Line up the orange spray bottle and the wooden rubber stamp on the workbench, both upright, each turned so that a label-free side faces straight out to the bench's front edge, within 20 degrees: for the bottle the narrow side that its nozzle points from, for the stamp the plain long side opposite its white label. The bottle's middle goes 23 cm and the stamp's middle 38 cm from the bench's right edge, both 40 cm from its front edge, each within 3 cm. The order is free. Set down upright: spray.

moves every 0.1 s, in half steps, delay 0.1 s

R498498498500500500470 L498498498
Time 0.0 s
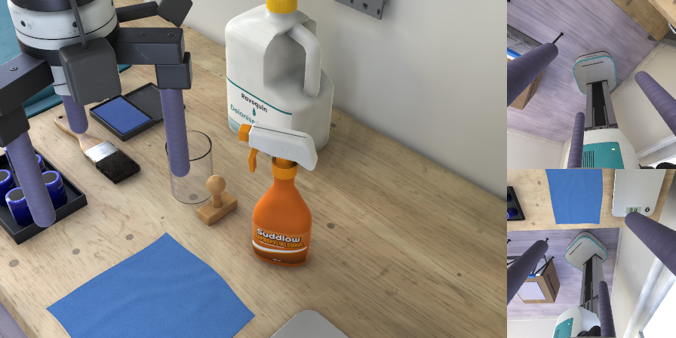C543 R474585342500600500600500498116e403498278 L350597367500600500600500499116e270512312

R502500506502504498500e496504520
R510504518502508496500e486510542
R524508536504516492500e488518560
R538514556506526486500
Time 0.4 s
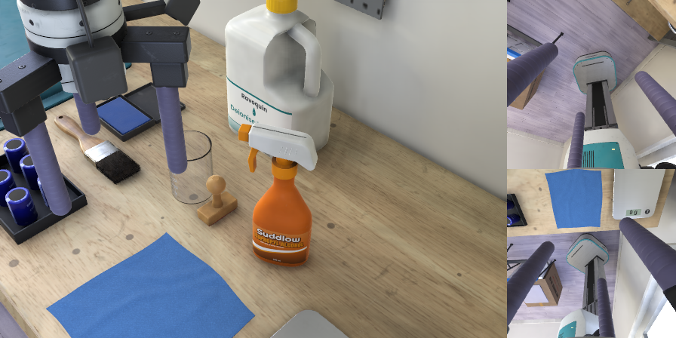C543 R476586345502600501600498494087e401498282 L350597366500600500600500499116e270512312

R546518568506530482500
R550518570506532482500
R550518568506532482500 L498498496
R548518568506532482500
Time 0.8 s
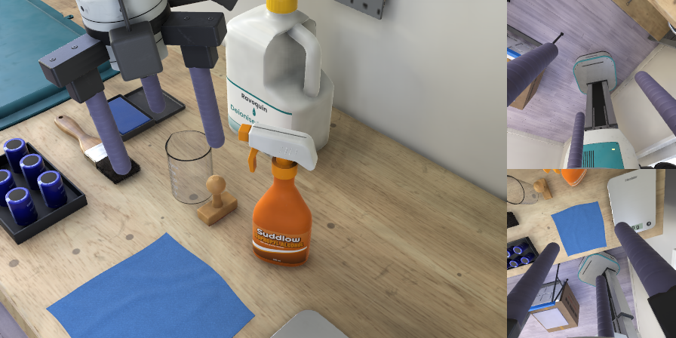C543 R487590360514599503595487471086e402504297 L350598367500600500600500499116e270512312

R548516568504532480500
R548516568502532480500
R548516568502532480500
R550518568502530480500
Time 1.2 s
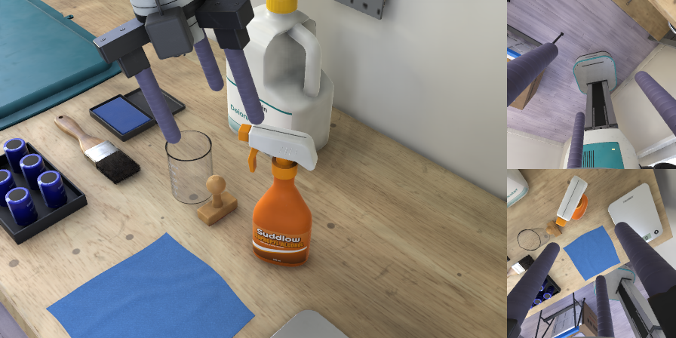C543 R498595375528596499582475449086e404515313 L350597367500600500600500499116e270512312

R546516562500528482500
R540512552498526484500
R530508538500520486500
R518504524500512490500
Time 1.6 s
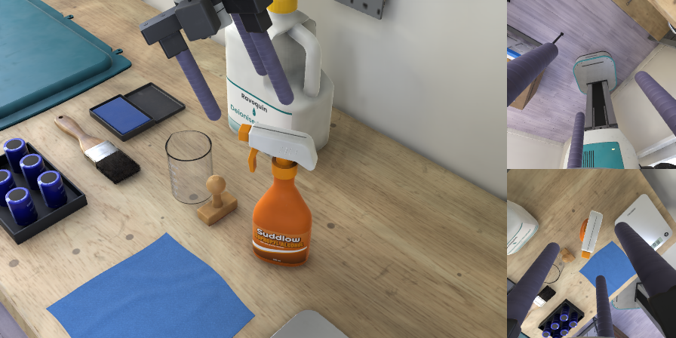C543 R508599389538592490566466433086e410530327 L350598367500600500600500499116e270512312

R508500510500506494500
hold
hold
hold
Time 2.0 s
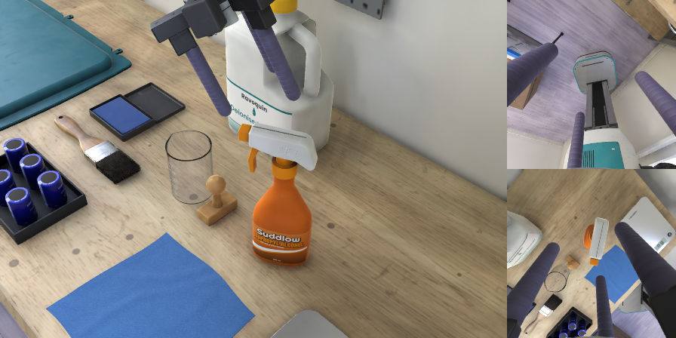C543 R510600391541591488562463431086e413536330 L350597366500600500600500499116e270512312

hold
hold
R496496498
R496494496
R496492496
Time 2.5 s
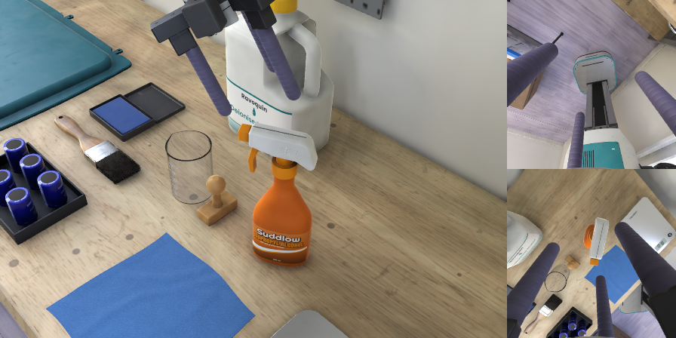C543 R510600391541591489562463431086e413536330 L350597367500600500600500499116e270512312

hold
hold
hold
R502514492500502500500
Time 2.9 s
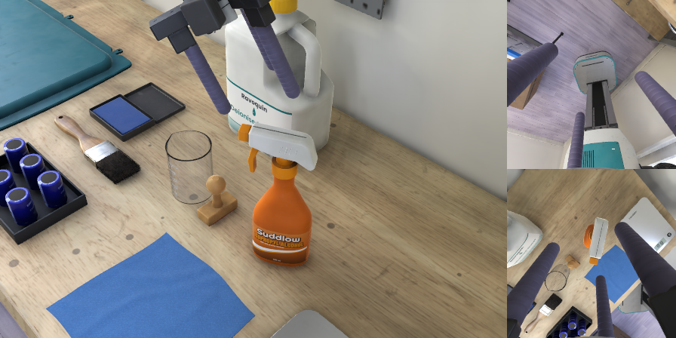C543 R510599391541591489562463431086e412535330 L350597366500600500600500499116e270512312

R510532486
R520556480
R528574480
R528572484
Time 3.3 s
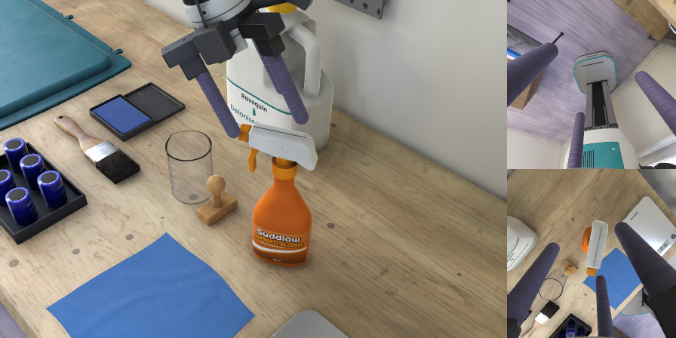C543 R514608388541591488562463430086e413537331 L350597366500600500600500499116e270512312

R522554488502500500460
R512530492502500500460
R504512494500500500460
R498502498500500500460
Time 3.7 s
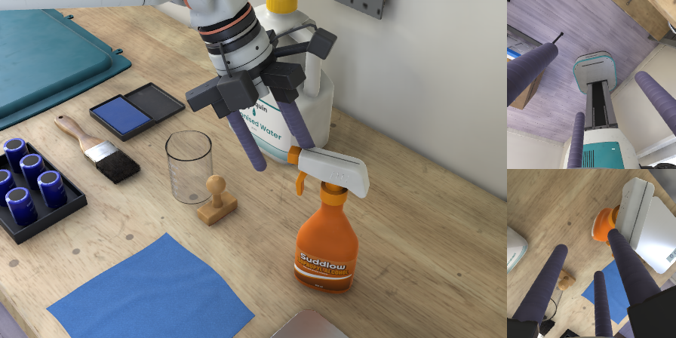C543 R519620387540591488562464430050e417542333 L350598367500600500600500499116e270512312

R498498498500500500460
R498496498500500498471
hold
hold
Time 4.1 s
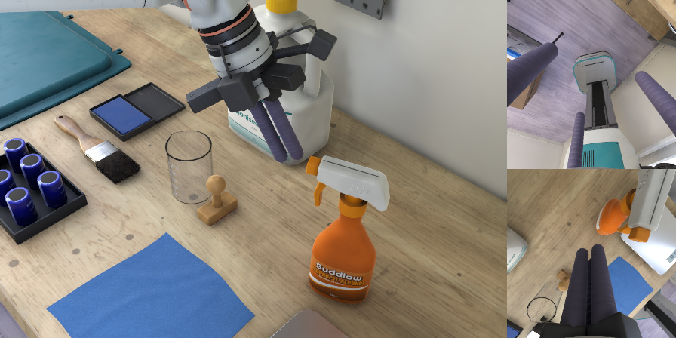C543 R519620387541591488561463430008e417542333 L350597367500600500600500499116e270512312

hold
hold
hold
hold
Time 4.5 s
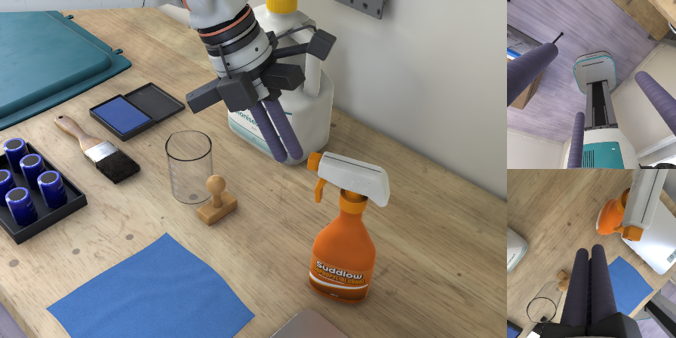C543 R519620387541590488561463430008e417542333 L350597367500600500600500499116e270512312

R492484498500500500540
R486466498500502500540
R488440492502508500540
R498426482502512500540
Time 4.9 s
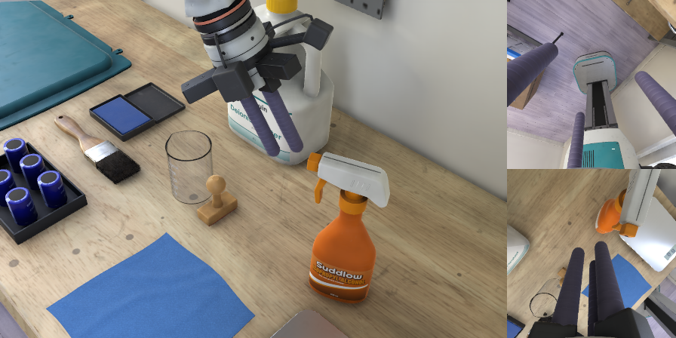C543 R517615387541591488560463429032e416541333 L350598367500600500600500499116e270512312

R526436466500514502540
R552456452498514502500e548512490
R562480452500512500500
R554496460500510500500
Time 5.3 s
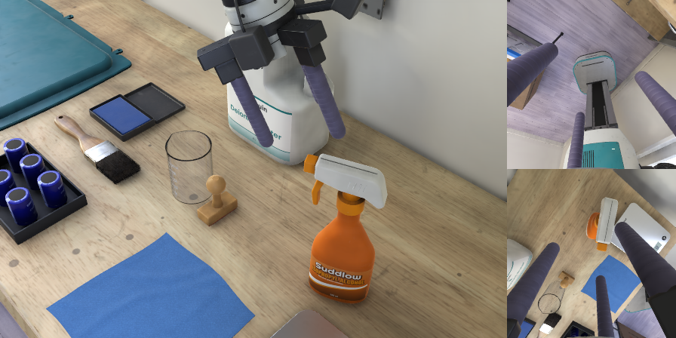C543 R525603379538591484553464423086e421538329 L350597366500600500600500499116e270512312

R536502472500508500500
R518502482
R504500490
R498498494500500498500
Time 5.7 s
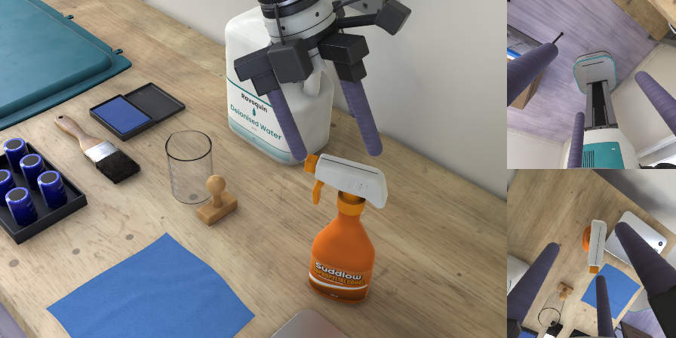C543 R532604374537591482550464421086e428540327 L350597367500600500600500499116e270512312

hold
hold
hold
hold
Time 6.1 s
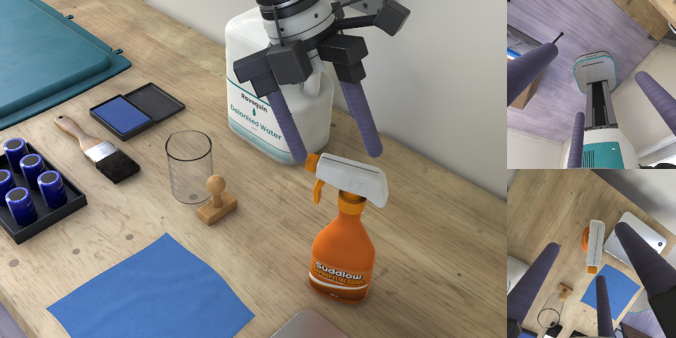C543 R532604374538591482549464421086e428540327 L350597367500600500600500499116e270512312

hold
R498508496500496500500
R502522494500492500500
R512542490500490498500
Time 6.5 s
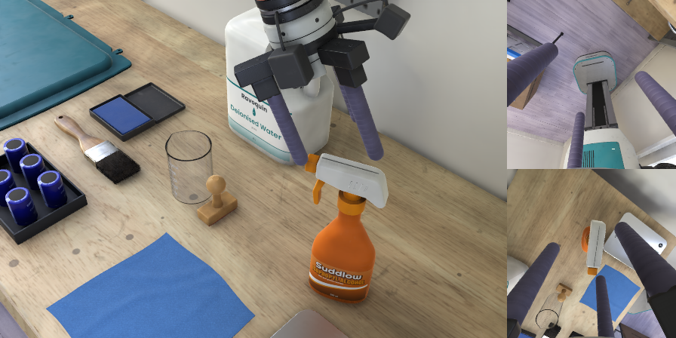C543 R533606374538591483551464422086e428540327 L350597366500600500600500499116e270512312

R520556488500492498500
R520550488500496500500
R514536490500498500460
R506522494500500500460
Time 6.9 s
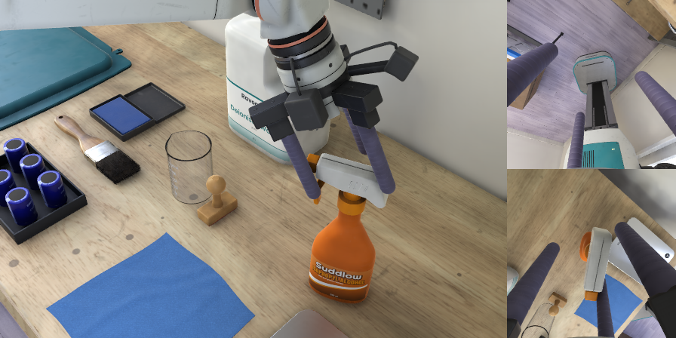C543 R537617372539591484555463425086e430543328 L350597367500600500600500499116e270512312

R502510496502500500460
R498500496502500500460
R498496496500500498460
R498496498500500498460
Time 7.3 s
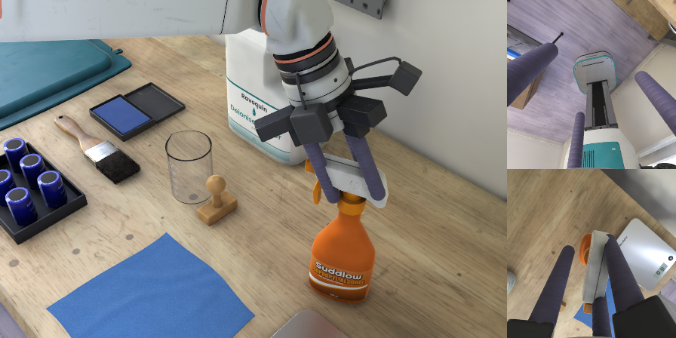C543 R538620371539591484555464425046e431544329 L350597366500600500600500499116e270512312

R498498498500500500461
hold
hold
hold
hold
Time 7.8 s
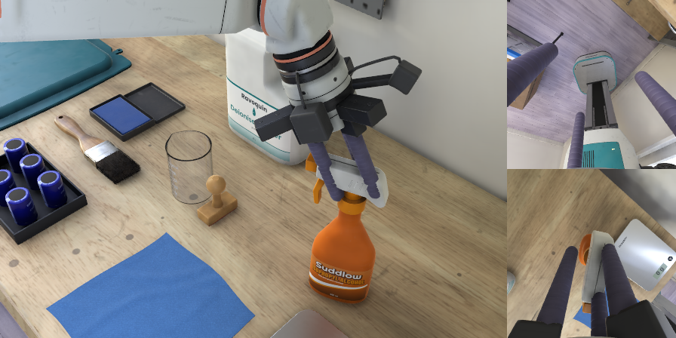C543 R538620371539591484554463425037e431544329 L350597366500600500600500499116e270512312

hold
R496488498
R496476498502500500500
R498456498
R496442496
R494444496
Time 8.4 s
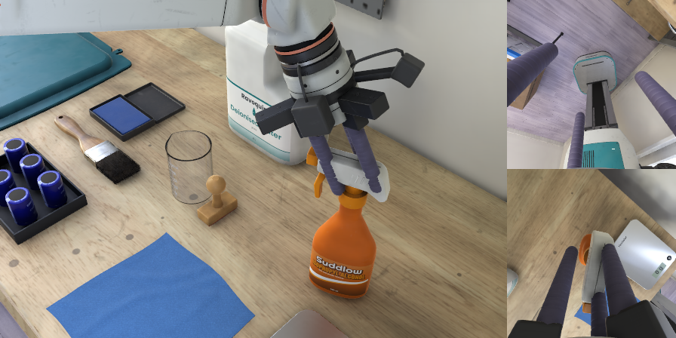C543 R538616372539591485555464424037e431543328 L350598367500600500600500499116e270512312

R494460496
R496478498
hold
hold
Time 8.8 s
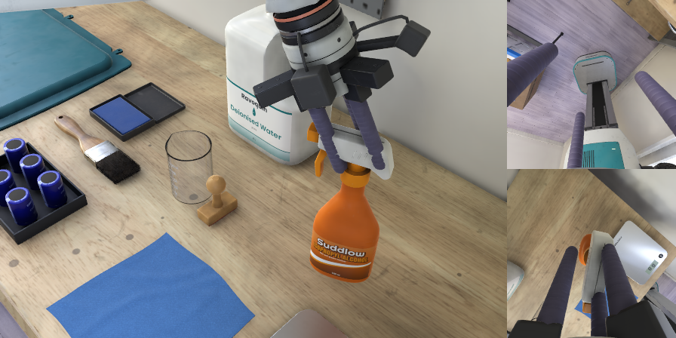C543 R538609371539591485555464424037e431540326 L350597366500600500600500499116e270512312

hold
hold
hold
R494492496
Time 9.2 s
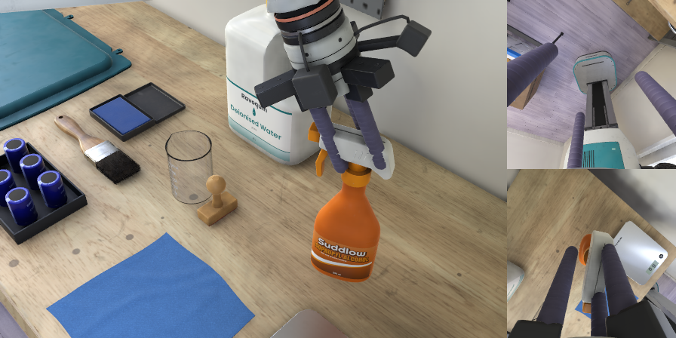C543 R538609372539591485555464424037e431540326 L350597367500600500600500499116e270512312

R494492496
hold
hold
R500494504500488500500
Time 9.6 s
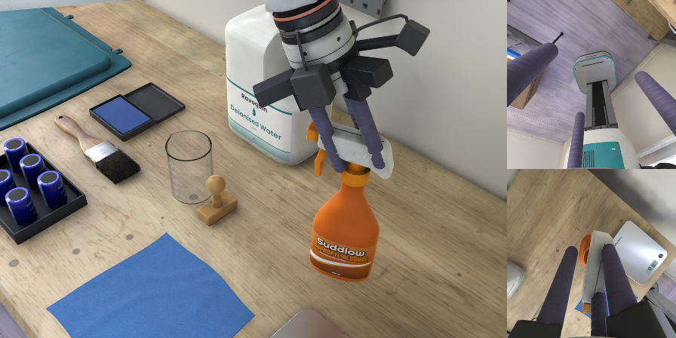C543 R538609371539591485555464424037e431540326 L350597367500600500600500499116e270512312

R506494514500474500500
R512494526500456500500e514504494
R518496538500438500500e524498484
R520502544500428500500e550490462
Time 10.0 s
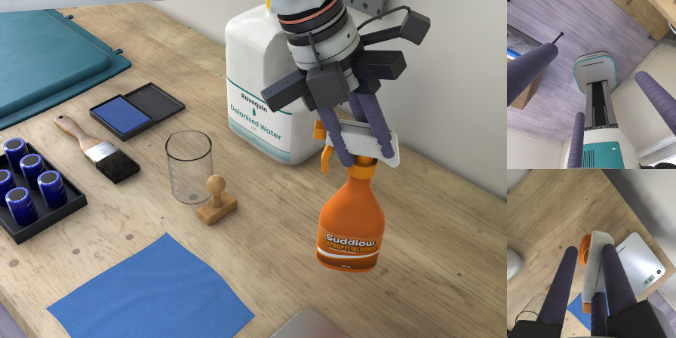C543 R540609376542591495572464441037e432539325 L350598367500600500600500499116e270512312

R520506544500422500500e576488440
R516514540500424502500e592502430
R512520536502426502500e590520438
R506526526502438502500e568530456
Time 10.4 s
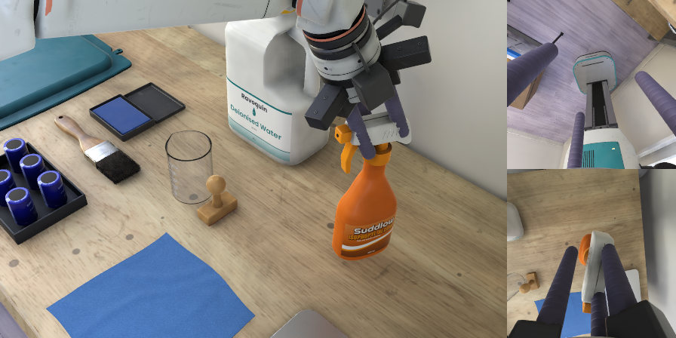C543 R545613386538591517592463490037e445536313 L350597366500600500600500499116e270512312

R498530514502454500500
R494524504502474500500
R492512498500490500500
R494500496
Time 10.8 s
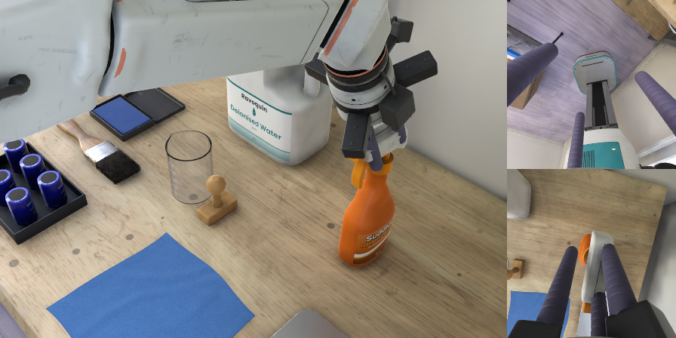C543 R546620390531591529592463517037e455540305 L350598367500600500600500499116e270512312

hold
hold
R496496494500500502540
R496498494500500502540
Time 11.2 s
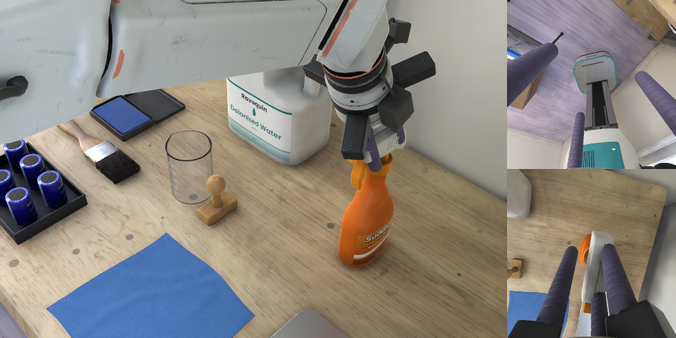C543 R546620390531591529591463517037e456540305 L350597367500600500600500499116e270512312

R496496496500500500540
R496496496498500500540
R496496496498500500540
R496496496500500500540
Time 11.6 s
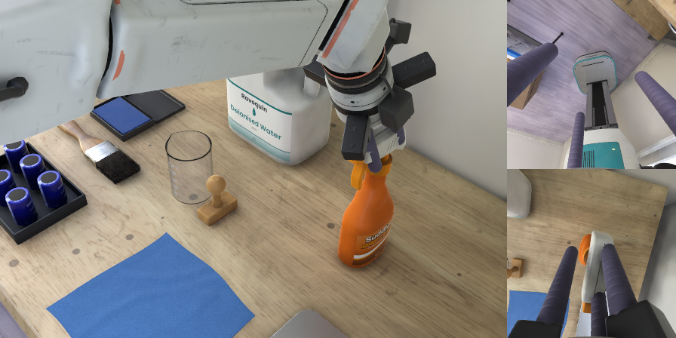C543 R546620390531591529591463517037e456540305 L350597367500600500600500499116e270512312

R496496496500500500540
R496496496500500500533
hold
hold
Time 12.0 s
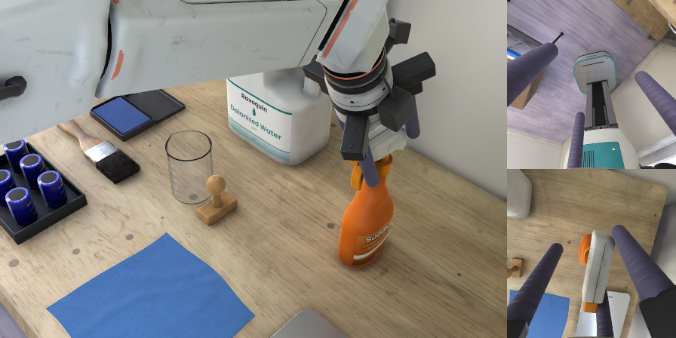C543 R546620389531591529591463517077e456540305 L350597366500600500600500499116e270512312

hold
hold
R498498498
hold
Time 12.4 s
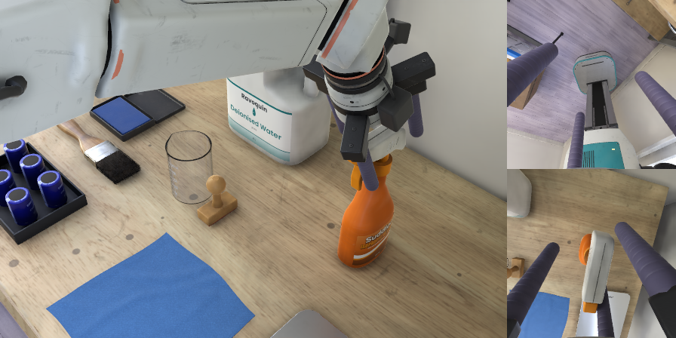C543 R546620389531591529591463517086e456540305 L350597367500600500600500499116e270512312

hold
hold
R492480492
R486460486
R476432476
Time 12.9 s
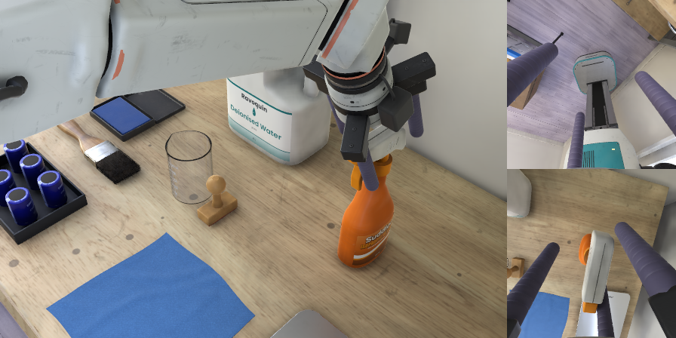C543 R546619389531591529591463517086e455539304 L350598367500600500600500499116e270512312

R464420470498500502500
R440442474492504508500
R420482484486506516500
R412522500482506520500
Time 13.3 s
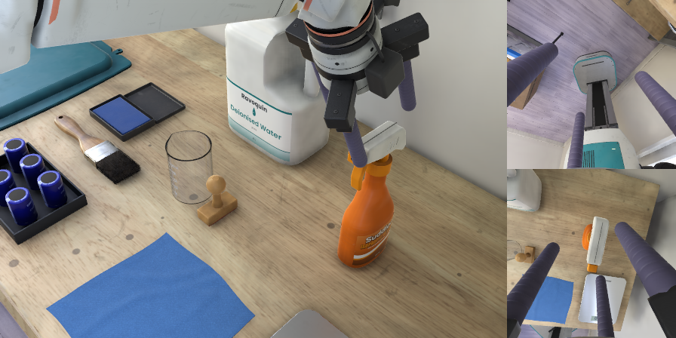C543 R538605384529592527592466517086e450528299 L350597366500600500600500499116e270512312

R410550514480506520500
R412564520480506522500
R416566526482506522500
R420566530482508522500
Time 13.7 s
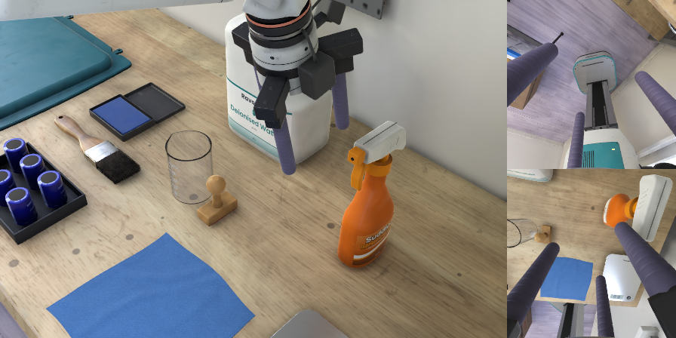C543 R519614387516598513597482516086e445529306 L350598367500600500600500499116e270512312

R424564534484506522500
R430564540490504516500
R438564544494502508500
R446558544498500504500
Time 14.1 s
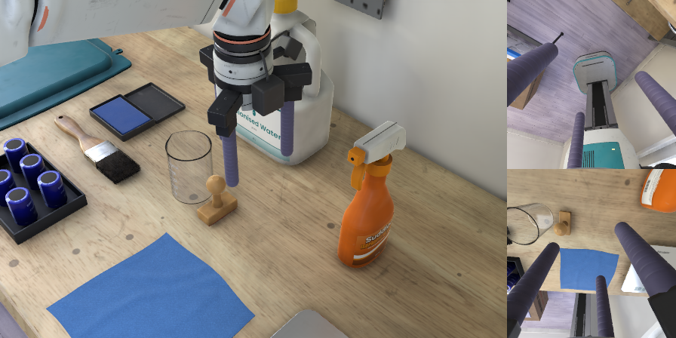C543 R503629395501600501599498513086e444541318 L350597367500600500600500499116e270512312

R456548542
R470532530
R482518516
R490504506
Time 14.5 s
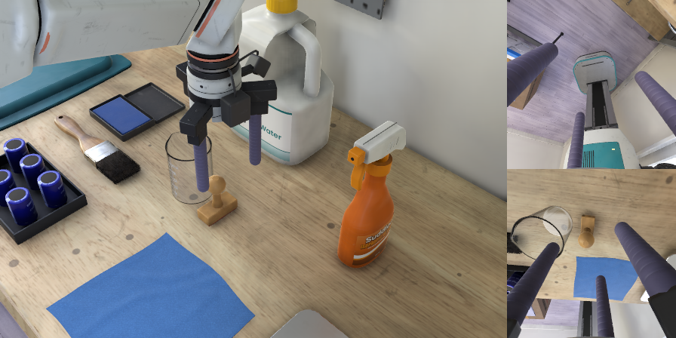C543 R494641405500600499599500513086e441549326 L350598367500600500600500499116e270512312

hold
hold
R498498496
hold
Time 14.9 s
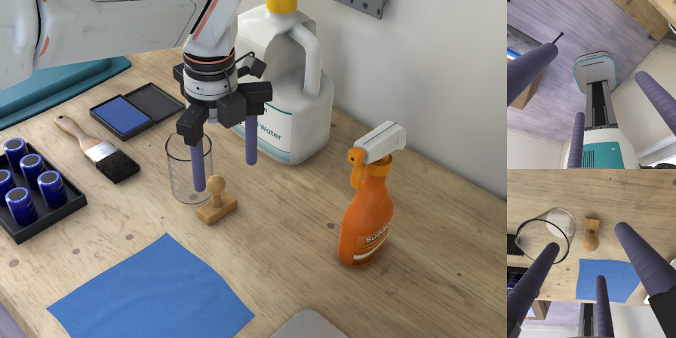C543 R493642406500600500599500513086e440550326 L350597366500600500600500499116e270512312

hold
hold
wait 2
R498510496500500500480
R498524496
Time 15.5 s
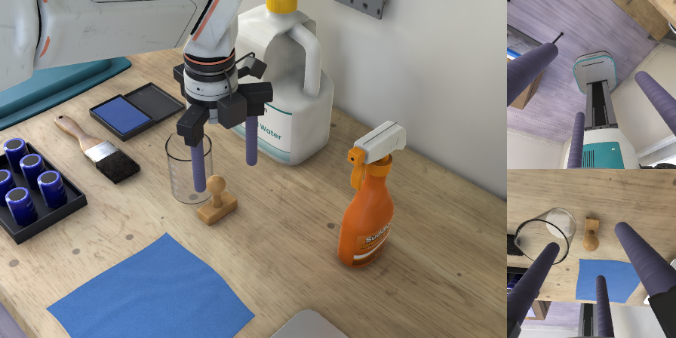C543 R493642406500600500599500513086e440550326 L350597366500600500600500499116e270512312

R498544498
R496556498502500498500
R496550496
R496534498
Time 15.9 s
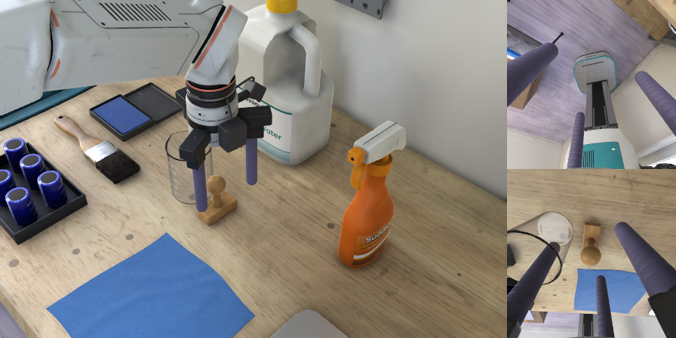C543 R493653406500600500599500513086e441554328 L350597367500600500600500499116e270512312

R498518498500502500460
R498508496500502500460
R498500496502500500460
R498500496500500500490
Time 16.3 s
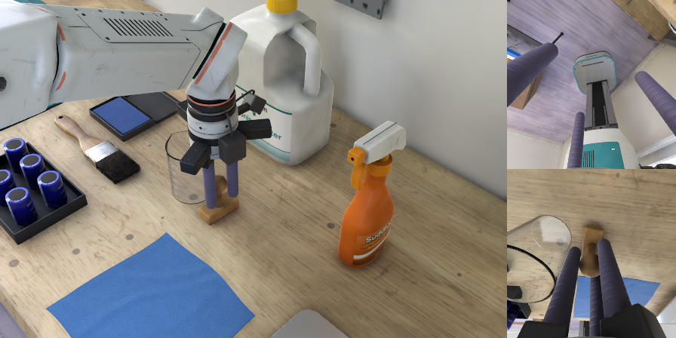C543 R493657406500600500599500512029e441557329 L350597366500600500600500499116e270512312

R498500496500500500490
R496498498500500500490
hold
hold
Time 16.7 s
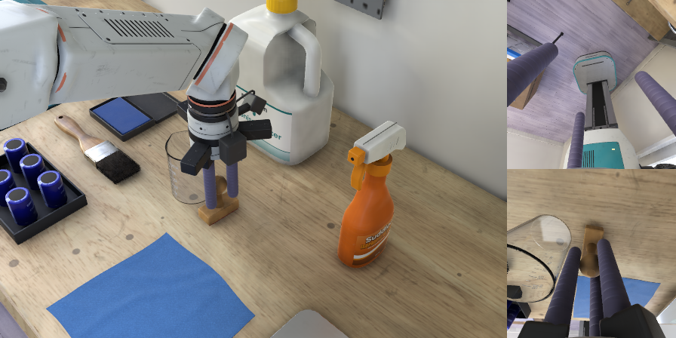C543 R493657406500600500599500512028e441557329 L350597366500600500600500499116e270512312

hold
R498490496
R498478496
R498460498
R496448498
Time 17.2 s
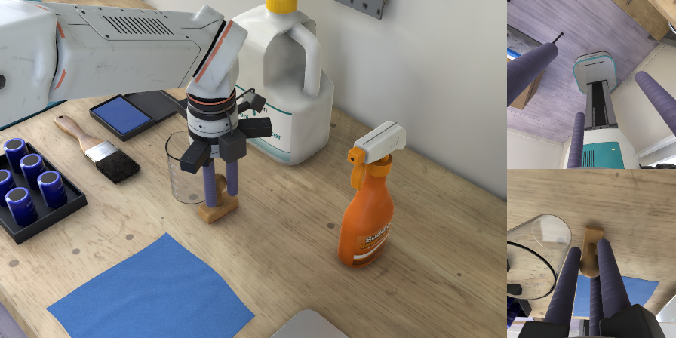C543 R493656406500600500599500512028e441556328 L350598367500600500600500499116e270512312

R496452496
R498466496
R498484496
R498494498
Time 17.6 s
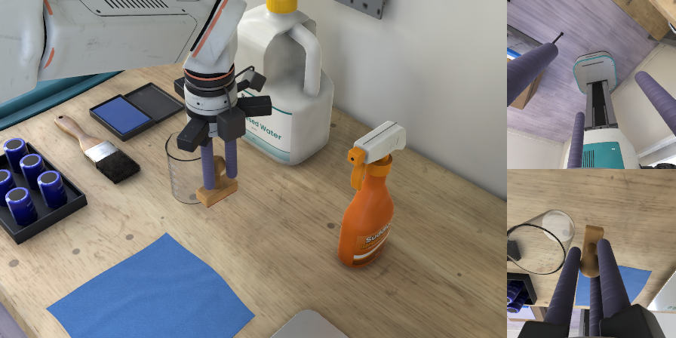C543 R493647405500600500599500512028e441552327 L350597366500600500600500499116e270512312

hold
hold
hold
hold
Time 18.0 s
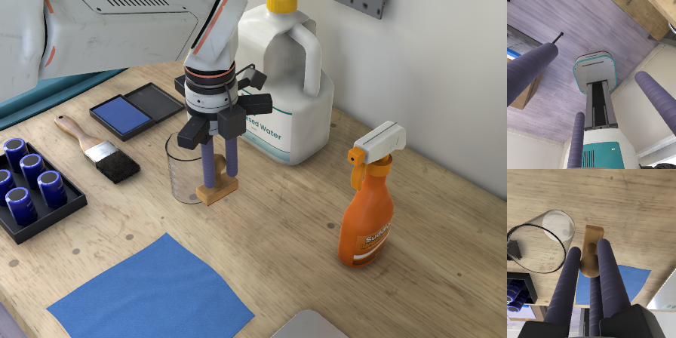C543 R493646406500600500599500512028e441552327 L350597367500600500600500499116e270512312

R496494498
hold
hold
hold
R502496498502510500500
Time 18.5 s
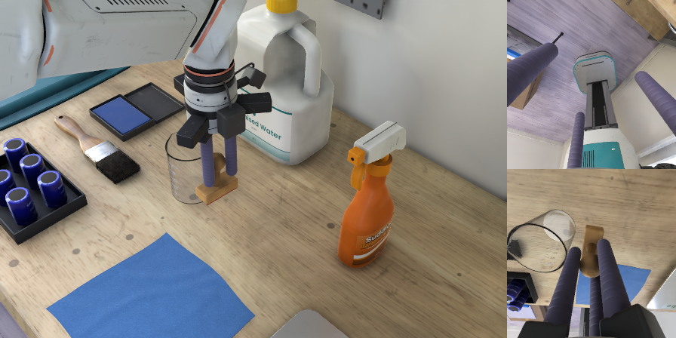C543 R493646406500600500599500512028e441552327 L350597367500600500600500499116e270512312

R510496500502522500500
R520496502504542502500
R528498504506558504500
R534500506508566502500
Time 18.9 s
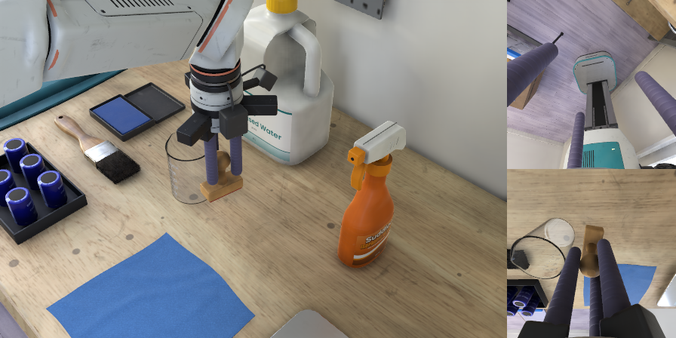C543 R495646407499600502600501494028e442554327 L350597366500600500600500499116e270512312

R536502508510570502500
R536502508510572500500
R536502506508572498500
R536508506508570498500
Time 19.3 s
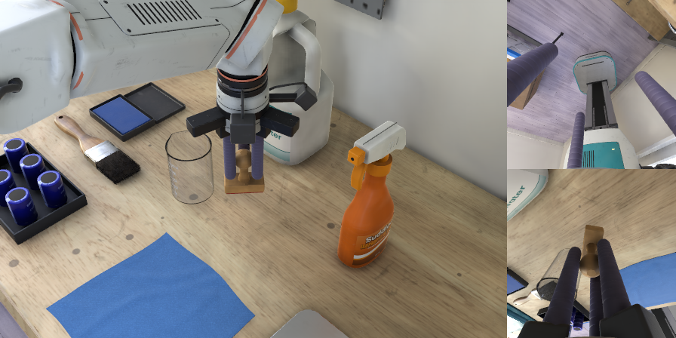C543 R504647409500600508583505444028e444559328 L350597367500600500600500499116e270512312

R536512506510572498500
R532518506510572496500
R526522504508568494500
R514526500506554496500
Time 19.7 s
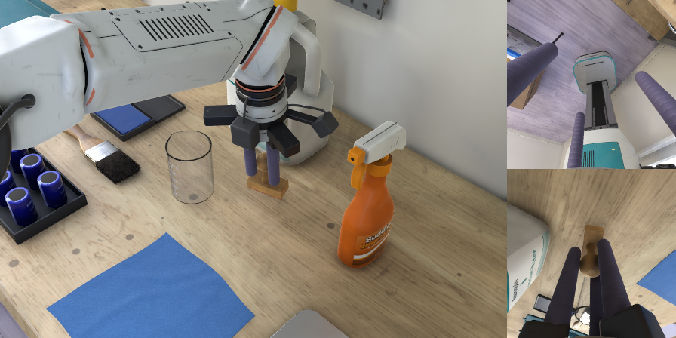C543 R512650411507599512542508409028e445565329 L350597367500600500600500499116e270512312

R504528496504536496500
R498520496502518498500
R496510496
R498502496
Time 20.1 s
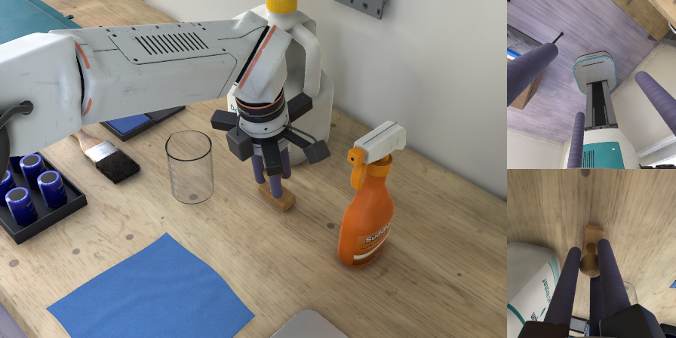C543 R515657411513598512513510401028e443568331 L350597367500600500600500499116e270512312

hold
hold
R498500496500498500538
hold
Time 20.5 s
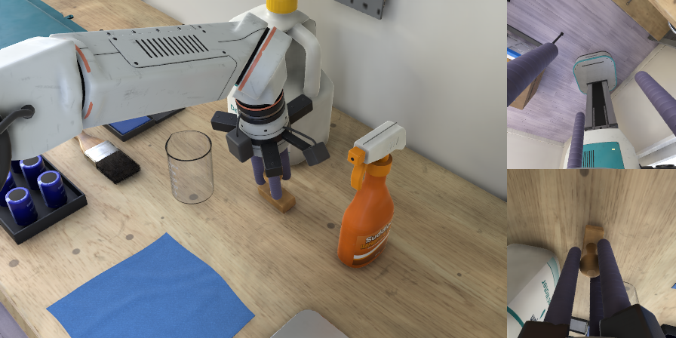C543 R515657411513598512513510401028e443569331 L350597366500600500600500499116e270512312

hold
hold
hold
hold
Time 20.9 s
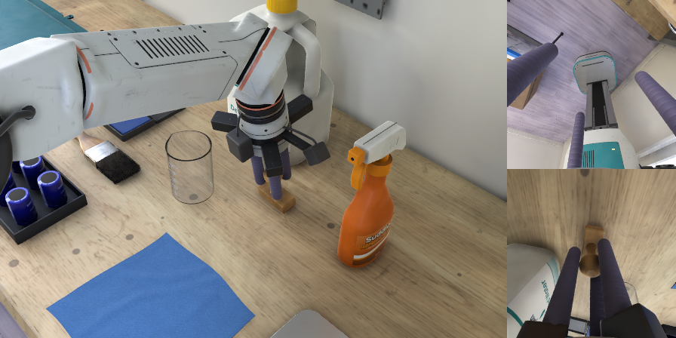C543 R515657411513598512514510401037e444569331 L350597366500600500600500499116e270512312

hold
hold
R494492496
R494480494e492502506
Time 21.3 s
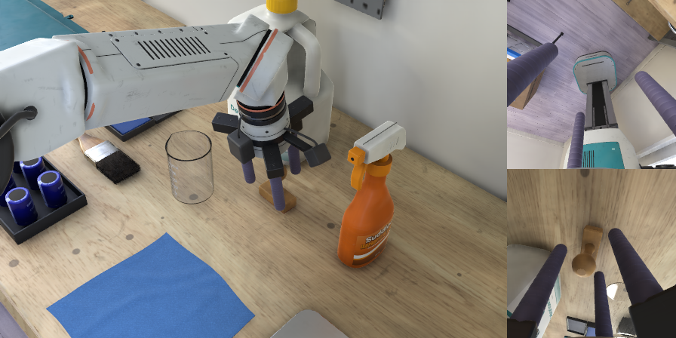C543 R515657411513598512514510401066e444569331 L350597366500600500600500499116e270512312

R492460492e488484502
R486430488
R480408482500500500540
R470406472500500500540
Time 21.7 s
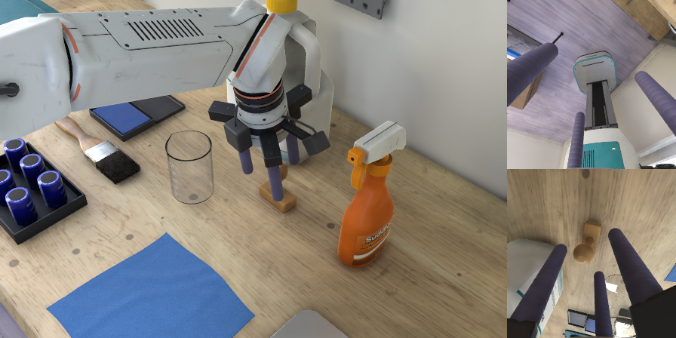C543 R514649410513598512514510402066e441561331 L350598367500600500600500499116e270512312

R460418460498502500540
R454436456498500500536
R452452454
R460468460
